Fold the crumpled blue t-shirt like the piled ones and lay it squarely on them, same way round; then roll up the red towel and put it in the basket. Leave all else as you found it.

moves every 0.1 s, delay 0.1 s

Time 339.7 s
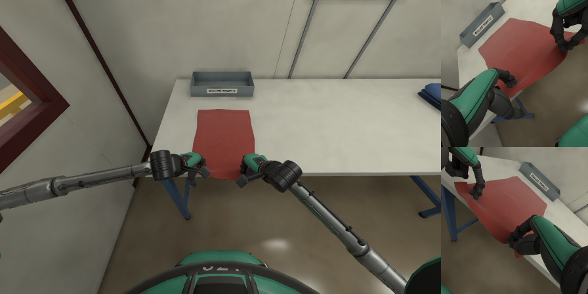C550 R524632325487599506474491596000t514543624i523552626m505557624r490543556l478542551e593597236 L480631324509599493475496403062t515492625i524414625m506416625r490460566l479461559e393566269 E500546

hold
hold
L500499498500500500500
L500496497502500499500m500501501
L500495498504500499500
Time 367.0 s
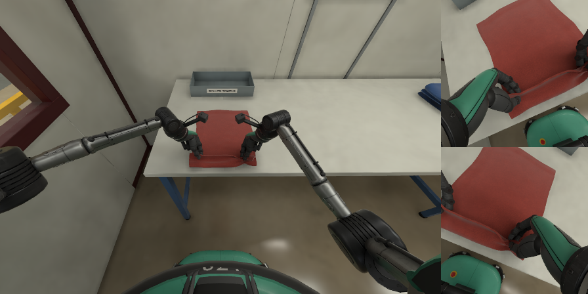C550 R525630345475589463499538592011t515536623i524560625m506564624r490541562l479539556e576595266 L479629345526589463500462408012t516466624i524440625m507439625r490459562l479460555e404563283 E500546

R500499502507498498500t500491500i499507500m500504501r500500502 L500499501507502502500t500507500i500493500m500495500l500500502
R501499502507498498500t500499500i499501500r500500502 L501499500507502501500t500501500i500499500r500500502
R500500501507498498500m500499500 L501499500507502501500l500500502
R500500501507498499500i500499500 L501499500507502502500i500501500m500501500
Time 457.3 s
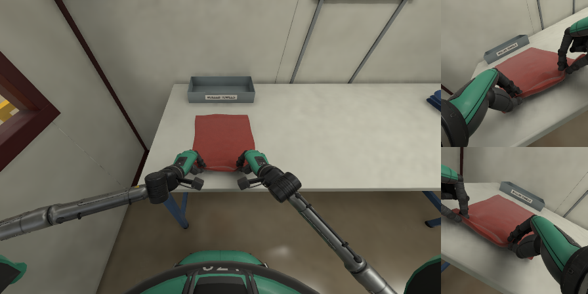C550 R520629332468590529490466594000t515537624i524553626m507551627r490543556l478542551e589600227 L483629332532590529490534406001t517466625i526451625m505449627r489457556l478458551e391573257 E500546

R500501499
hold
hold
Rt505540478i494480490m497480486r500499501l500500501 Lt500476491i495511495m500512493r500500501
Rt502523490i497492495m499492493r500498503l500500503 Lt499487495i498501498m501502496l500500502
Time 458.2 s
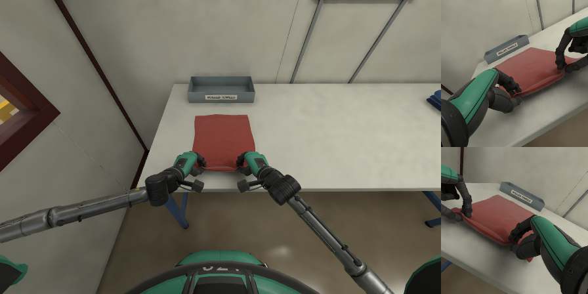C550 R520629332468590530490465593006t515537623i524559625m506559625r490541561l479540556e589600226 L483630331532590529491534406008t516465624i525442626m505442625r490458561l479461556e391574257 E500546

Rt500497500i500501500m500502500r500500502 Lt499502500i499498500m501498500r500500502
Rr500500502 Lm499501500r500500502
R500499500t500501500r500500502l500500501 Lr500500502
Rm500499500r500500502 Li500501500
L500499500r500501501
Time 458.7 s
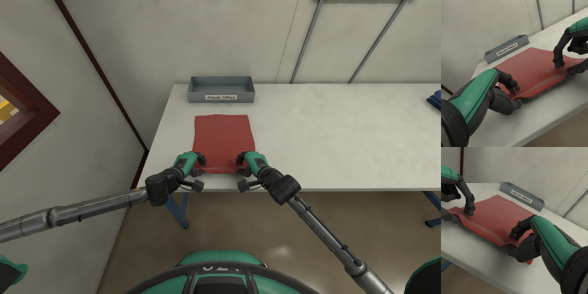C550 R520629332468590530490465593020t515529624i524564625m506564625r490541565l478540559e589600226 L483630331532590529491534406019t515471624i524436625m506436625r490459565l478461560e391574257 E500546

R500499500l501499501
R500499500499500500500 L500499500r500501501
R500499500498500500500 L500499500498500500500
R500498500497500500500 L500498500497500501500
R500498500497501499500 L500497500497500501500
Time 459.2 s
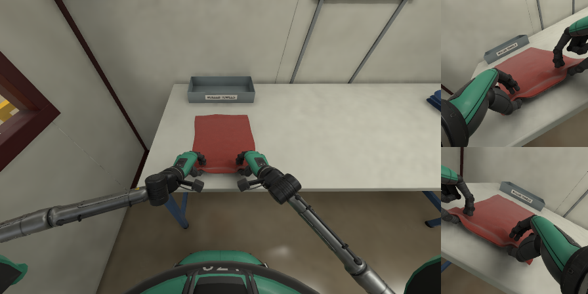C550 R520629332468590529490467594019t515530624i524564625m506564625r490541566l479539560e589600227 L483629331532590528490533406019t515471624i524436625m506436625r490460566l478461560e391573257 E500546

R500498501497501499500 L500497501498500501500
R499497501497500500500 L500497501498500501500
R500497500497500500500 L500498500497500500500
R500498500 L500498500497500500500
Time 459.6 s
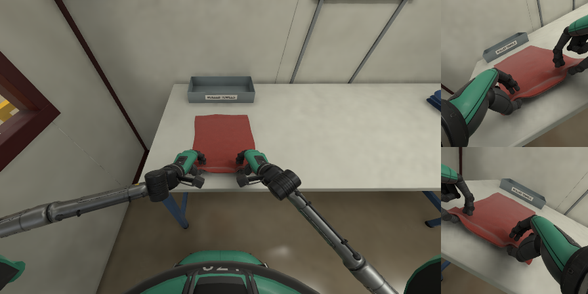C550 R520628332469592525490471595019t515530624i524564625m506564625r490541566l479539560e589600229 L483628331531592525490529405019t515471624i524436625m506436625r490460566l478461560e391572259 E500546

R500498501498500499500 L500497501498500501500
R500497501497500499500 L500497501498500501500
R500497500497500500500 L500498500497500501500
R500497500497500500500 L500497500
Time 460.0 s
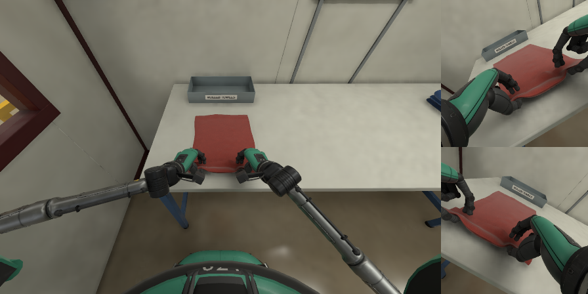C550 R520627332470593521490475596019t515530624i524564625m506564625r490541566l479539560e589600231 L483627331530593522490526404019t515471624i524436625m506436625r490460566l478461560e391571260 E500546

R500497501497500499500 L501497501498500500500
L500497501497500500500
R499499501498500500500 L500498501497500501500
R500498501497500500500 L500498501498500501500
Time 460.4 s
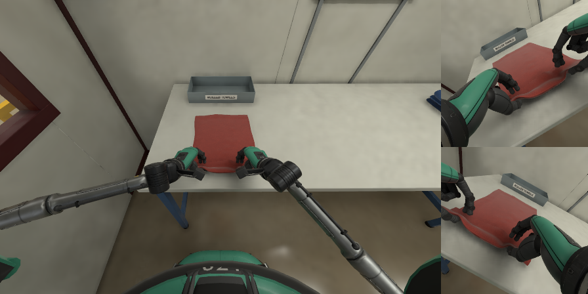C550 R520626332470594518490478597019t515530624i524564625m506564625r490541566l479539560e589600233 L483627331530594518490522403019t515471624i524436625m506436625r490460566l478461560e391570261 E500546

R500498501497500499500 L500498501498500501500
R500498502497500499500 L500499501497500500500
R500499502 L501499501497500500500
R500499502498500500500 L501499501497500501500
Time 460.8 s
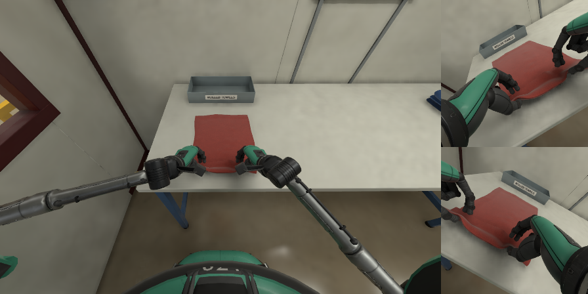C550 R520626332471595514490483598019t515530624i524564625m506564625r490541566l479539560e589600236 L483626332529595514490518402019t515471624i524436625m506436625r490460566l478461560e391569262 E500546

R500499502497500499500 L500499501
R500499502497500499500 L500499501498500501500
R500499502497500499500 L500499501497500501500
R500499502 L501498501497500500500
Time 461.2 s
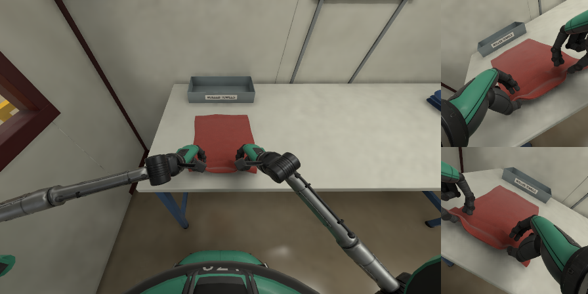C550 R520626333472595510490486599019t515530624i524564625m506564625r490541566l479539560e588600238 L483626332528595511489515402019t515471624i524436625m506436625r490460566l478461560e392569264 E500546

R500499502498500500500 L500498501498500500500
R500499502497500500500 L500499501498500501500
R500498502497500499500 L500499501497500501500
R500499502498500499500 L500499501
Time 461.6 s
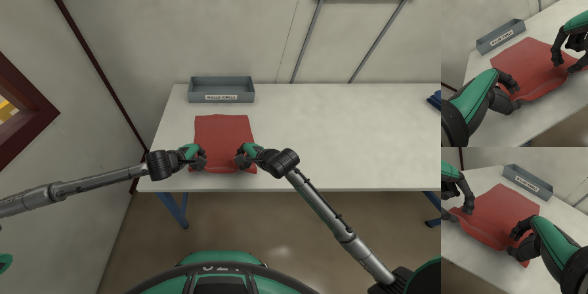C550 R520625334472596507490490599019t515530624i524564625m506564625r490541566l479539560e587600241 L483625332527596507489511401019t515471624i524436625m506436625r490460566l478461560e392568265 E500546

R500500502498500500500 L500499501498500500500
L500499501
hold
R500499500
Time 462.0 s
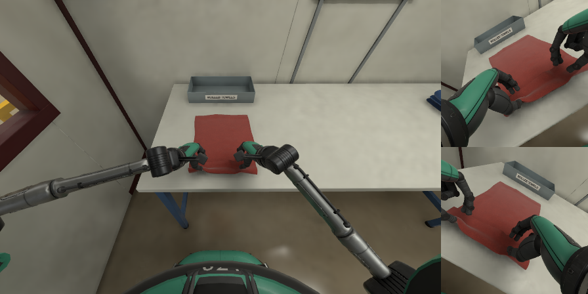C550 R520625335473596504490493599019t515530624i524564625m506564625r490541566l479539560e587600243 L483625333527596504489508401019t515471624i524436625m506436625r490460566l478461560e393568266 E500546

hold
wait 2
R500501500499500499500t500497500i500503500m500503500 L500501499499499501500t500504500i500496500m500496500
R500501499498500499500 L501501498498499501500
R500502499497500500500 L501502498497500500500
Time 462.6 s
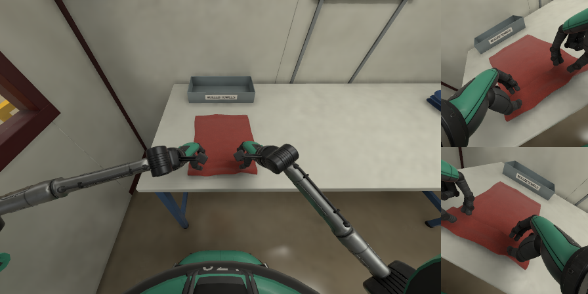C550 R520625335474596503490494599020t515529624i524564625m506564625r490541566l479539560e587600243 L483625333526596504490507401021t515471624i524436625m506435625r490460566l478461560e393568266 E500546

R500503499496500500500 L500503497496500500500
R500503499496500499500 L500503496495500501500
R500504499496500499500 L501504496495500501500
R500506500497500500500 L501506497
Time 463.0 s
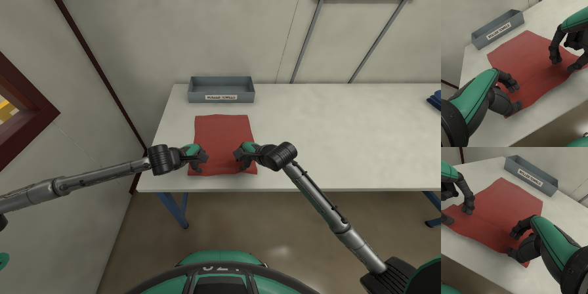C550 R520626334474597498489499599025t515527624i524567625m506567625r490541566l479539560e586600245 L483626331526597499490501401027t514474624i524433625m506432625r490460566l478461560e393568267 E500546

R500507500498500500500 L500507498498500500500
R500507499 L500507499
R500505499 L500505499
R500503500
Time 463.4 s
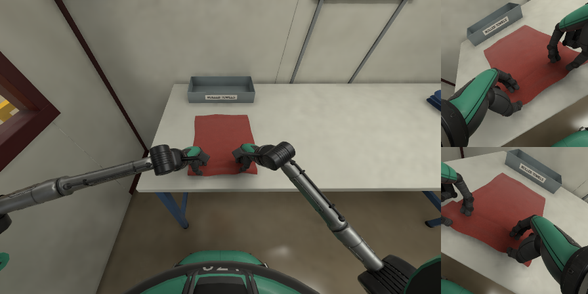C550 R520629334475597495489502599025t515527624i524567625m506567625r490541566l479539560e585600245 L484629330525597495490498401027t514474624i524432625m506432625r490460566l478461560e394569268 E500546

L500501500
hold
hold
R500500500
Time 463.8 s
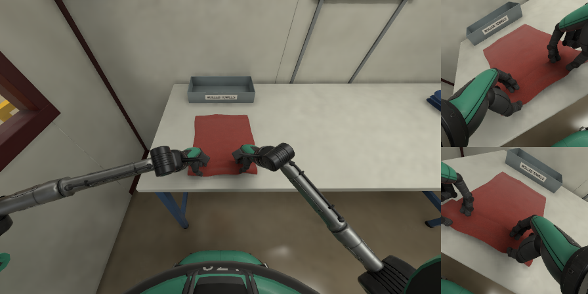C550 R520630334475597495489502599025t515527624i524567625m506567625r490541566l479539560e585600245 L484630330525597495490498401027t514474624i524432625m506432625r490460566l478461560e394569267 E500546

R499501499 L500500500501500500500
R499502499 L500501500
R500502500
L500501500
R500501500m500501501
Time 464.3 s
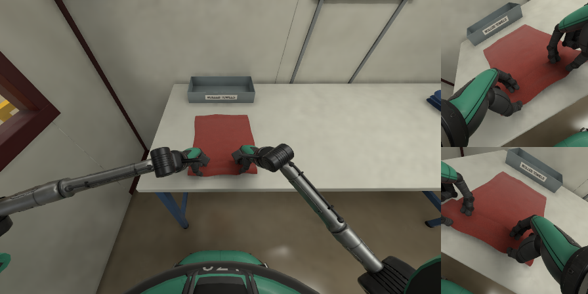C550 R520631334475597495489502599025t515527624i524567625m506566625r490541566l479539560e585600245 L484631330525597496490498401027t514474624i524432625m506432625r490460566l478461560e394569267 E500546

hold
Lm501500501
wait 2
R500500501t500502500i500498500m500498500 L500500501t501497500i500503500m500503500
R500500503t500504500i500496500m500495500 L500500502t501495500i500505500m500506500
R500501503t500504500 L501500503i500505500
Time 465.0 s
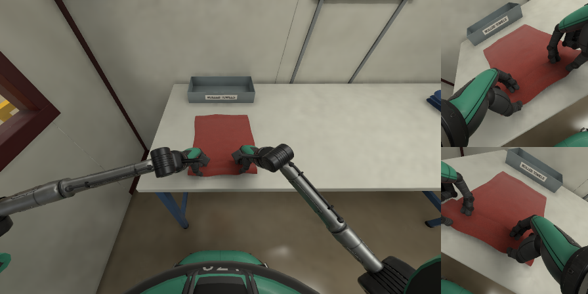C550 R520631334475597495489502599024t515527624i524566625m506566625r490541566l479539560e585600245 L484631330525597496490499401026t515474624i524433625m507433626r490460566l478461560e394569267 E500546

R499501503t500504500i500496500m500496500 L501500503t500496500i500505500m500506500
R499500503t500504500i500496500m500495500 L500500503t500496500i500505500m499506500
R500500503t500504500i500496500 L500500503i500505500m500506500
R500500503t500504500i500496500m500496500 L500500503t500496500i500505500m500506500
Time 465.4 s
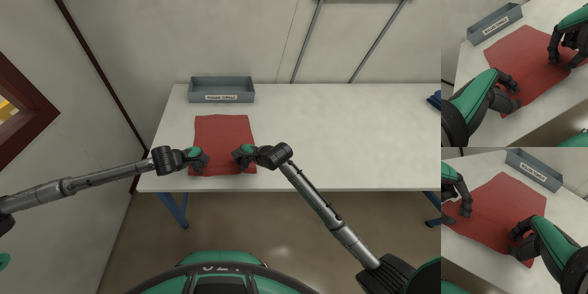C550 R519631335475597495490502599014t515531624i524561625m506560625r490541566l479539560e585600246 L484631332525597496490499401013t515469624i524440626m507441626r490460566l478461560e395570268 E500546

R500500503t500505500i500496500m500495500 L500500503t500496500i500506500m500506500
R500500502t499505500i500495500 L501500503t500496500i500506500m500506500
R500500502t499505500i500495500m500496500 L501500502t500496500i500506499m500506499
Rt499506500i500495500m500495500 L500500501t500495500i500506499m500506499
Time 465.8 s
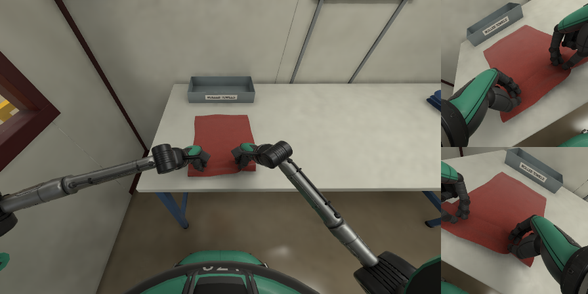C550 R519631336475597495489502599005t516536625i524556625m506555625r490541566l479539560e584600247 L484631333525597496490498401001t515464624i524446626m507448626r490460566l478461560e395570269 E500546

R500501501t500506500i500495500m500495500 Li500505499
Rt500507500i500495500m500495500 Lt499495500
Rt500507499i500495499m500495500 Lt499494500
Ri499498499m500498499 Lt500493499
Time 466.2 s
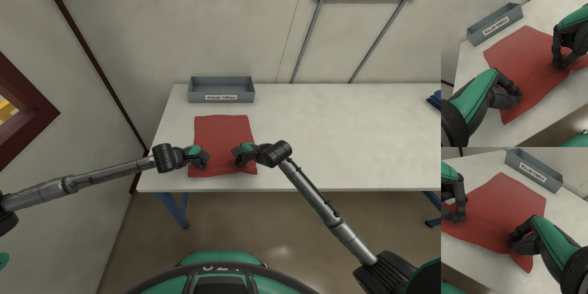C550 R519631337475597495489502599000t515540625i524551626m506550626r490541566l479539560e584600247 L484631333525597496490498401000t515461625i525452625m507452626r490460566l478461560e395570269 E500546

Rt501513496i498494498m499494497r500500499l500500499 Lt500493499
Rt502521492i497491496m499491495r500500497l500500497 Lt501488496i498506498m499505498r500500499l501500499
Rt503526489i496489495m498488494l501500497 Lt502480492i496509496m498510495r500500497l501500497
Rr500500497 Lt502474488i495512495m498513493
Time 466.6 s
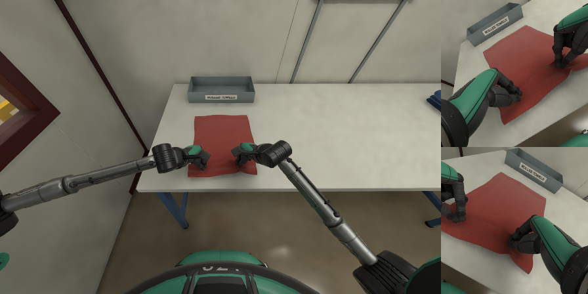C550 R519631337475597495489502599000t515543625i524548625m507548625r490540565l479539559e584600247 L484631333525597496490498401000t515459626i525452625m507452626r490460566l478461560e395570269 E500546

Rt502525489m497490494r500500497l501501497 Lr500500497l501500497
Lm500511493r500500497l501500498
Rr500500497l500500498 Lt503478490l501500498
Ri498487494r500500497l500500498 Lr500500497l500500498
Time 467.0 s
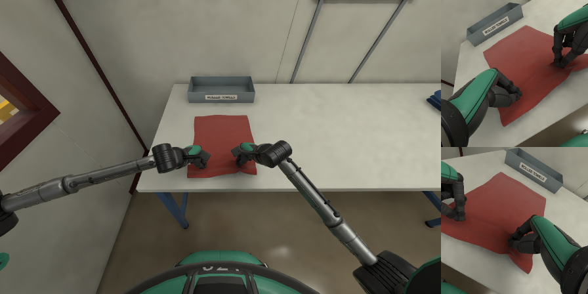C550 R519631337475597495489502599000t516543625i522550625m508547625r490540561l479540555e584600247 L484631333525597496490498401000t515455624i524452625m506454625r490460562l479461556e395570269 E500546

Rl500500498 Lm499510494l500500498
Rr500501498l500501498 Lr500499497l500500498
Rr500501498 Ll500499498
Rl500501499 Lr500499498
Rr499501499l500501499 Lr500499499l500499499
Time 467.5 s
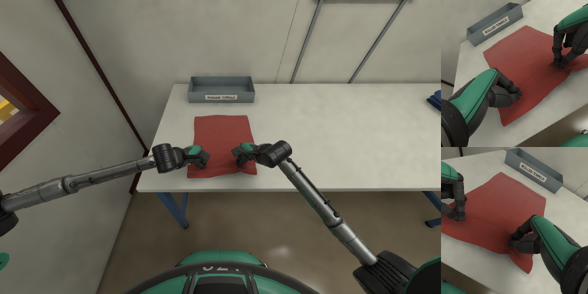C550 R519631337475597495489502599000t515543625i521550625m507547625r490541557l479540552e584600247 L484631333525597496490498401000t515455624i524452625m505454625r490460558l479460552e395570269 E500546

Lr500499499l500499499
Rr499501499l500501499 Lr500499499l500499499
Rr500502499 Lr500499499l500499499
Lr499499499
Lr499498499
hold
Lr500499500
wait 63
R500498500 L500498500
R500495500 L500495500e499495503
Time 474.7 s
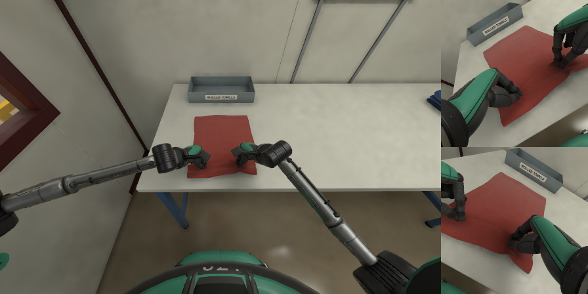C550 R519631337475597495489502599000t515543625i521550625m507547625r490543556l478542551e584600247 L484631333525597496490498401000t515455624i524452625m505454625r490457556l478458551e395570269 E500546

R500494500 L500494500
R500495500 L500495500
L501497500
hold
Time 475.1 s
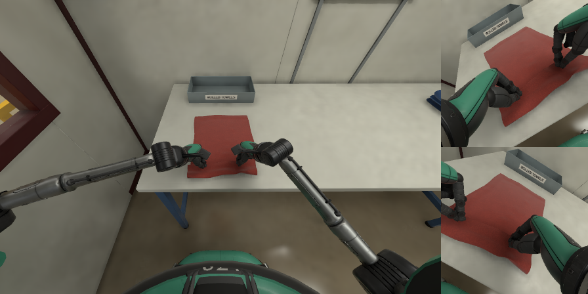C550 R519629337475597495489502599000t515543625i521550625m507547625r490543556l478542551e584600248 L484629333525597496490499401000t515455624i524452625m505454625r490457556l478458551e395568269 E500546

R500499500
Rt500501499i503500500m499503500r500499501l500499501 Lt500502500i499498500m501495500r500502504l501501503
Rr500498505l501498504 Lt499502500i500497501m500495501r500502506l501502505
Rr500498507l501498506 Lr500502507l501502506
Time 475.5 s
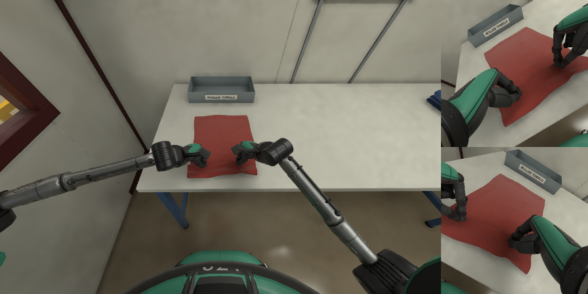C550 R519629337475597495489502599000t515542625i523551626m507549625r490543556l478541551e584600248 L484629333525597496490498401000t516457624i524450626m506452625r490458558l478459553e395568269 E500546

Rt500511496i499495498m499496498r500499502l501500502 Lt499498499i500501500m500499500
Rt500509497m499497499r500500498l500500498
Rt500505498i499499499m500500499r500500498l500500498 Lt499501499i500498500m500497500
R500499499501500501500t500492500i501510501m501512501r500500502l500500501 L499499500501500500500t499512501i500489501m500487502r500500501l500500501
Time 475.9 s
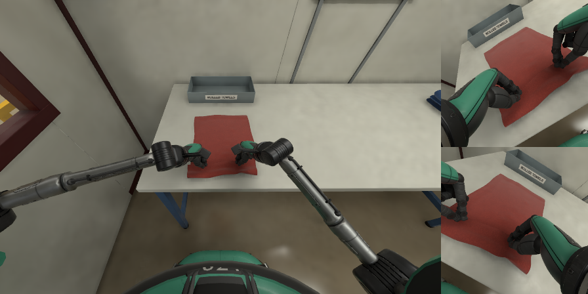C550 R519629337475597495489502599000t515543624i524550625m506549625r490541559l479540553e584600248 L484629333525597496490498401000t516457624i525449626m506450625r490459564l479461557e395568269 E500546

R500498499502500501500t500479500i501521501m501519501r500498504l500499502 L499499499502500500500t499523500i500479500m500481501r500500502l500500502
R500498499503500500500t500475501m500521501r500499506l500499505 L500498499502500499500t500523500i500481500m500479500
R500498498503500500500t500482500i499515499m500516500 L500498497503500499500i500484498m500485499
R500498496503500501500r500500502l501500504 L500499495503500500500t500506500i499491498m501493499
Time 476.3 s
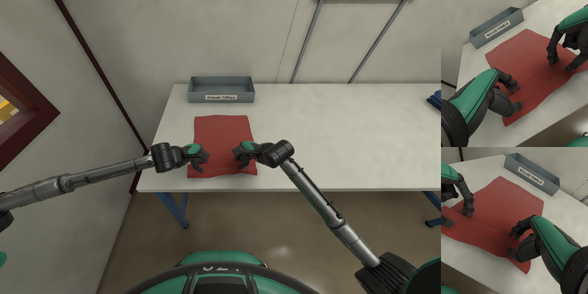C550 R519628337474597498489499599032t515523625i525570626m507570626r490540564l478539557e585600246 L484628333526597499490501401034t515479624i524431627m506429626r490459565l479461559e394568269 E500546

R501498494504500501500r500500501 L500499492503501500500
R501499493504500500500i500502500 L499499491503500499500
R501499493503500500500 L499500490504500499500
R500499493503500500500 L500500490504500500500
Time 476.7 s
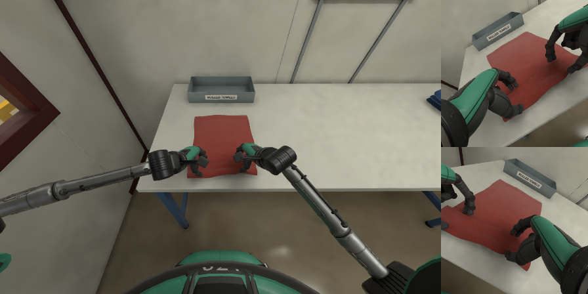C550 R520628334473596503489494599043t515518624i524575625m507576625r490540566l479539560e586600242 L484628330527596503490506401043t515482624i523424625m507425625r490459566l479461559e393569266 E500546

R500500493504500501500 L500500491503500500500
R500500493503500501500e506498491 L500499492503500500500
R501500495502500500500 L501499493
R501499497502500500500 L500500495501500500500
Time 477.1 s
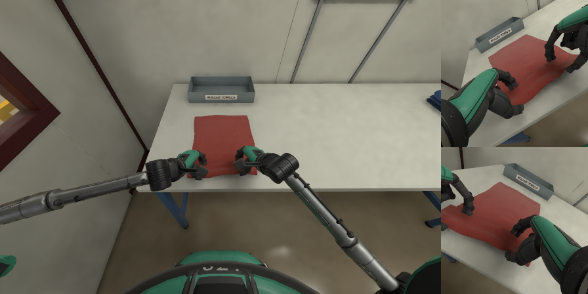C550 R520627332473596508490489599043t515518624i524576625m507576625r490540566l479539560e588600238 L484627326527596508490511401043t515482624i523424625m507425625r490459566l479461559e391569263 E500546

R500500498 L500500498501500500500
L500500499
hold
hold
hold
